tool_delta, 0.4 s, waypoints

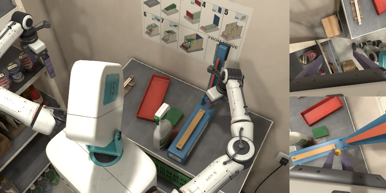R 253 1102 788, -13 97 22, 86 0 52, 26. L -490 980 924, 0 100 0, 74 0 -67, 128. Camera 1253, -3 79 61, 100 4 0

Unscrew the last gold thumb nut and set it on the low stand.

R445555568487499545490 L500500500500500500500
